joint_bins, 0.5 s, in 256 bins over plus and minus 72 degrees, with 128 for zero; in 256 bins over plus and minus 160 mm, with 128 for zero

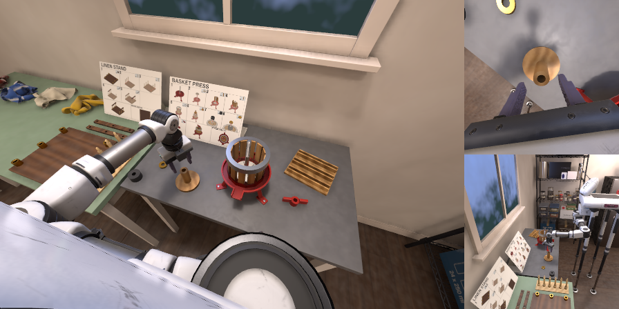R joints -101 92 97 108 90 83 113, 564 353 127, 0 0 -100, 87 -50 1, 60. Torso joints 686. Base. Camera 242 25 692, 60 21 -77, 33 -94 0

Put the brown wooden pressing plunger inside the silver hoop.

128 125 132 127 132 125 128 138 128 128 128 128
